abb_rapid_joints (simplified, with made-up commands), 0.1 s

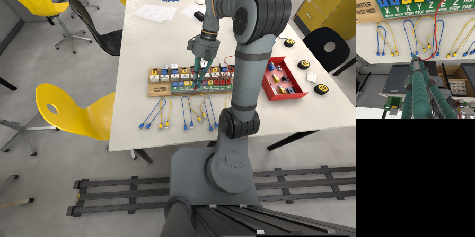R joints 14 -27 19 97 -17 99 -61, 449 85 177, -36 16 -92, 56 -75 -35, 15. Torso joints 635. Base. Head 0 63. Camera 3 168 699, 45 0 -89, 0 -100 0
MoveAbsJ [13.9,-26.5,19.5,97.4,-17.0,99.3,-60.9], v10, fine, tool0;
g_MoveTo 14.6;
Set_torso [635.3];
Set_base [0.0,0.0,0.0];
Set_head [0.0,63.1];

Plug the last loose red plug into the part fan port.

MoveAbsJ [12.0,-25.5,16.2,94.1,-20.6,98.7,-52.7], v200, fine, tool0;
g_MoveTo 0.0;
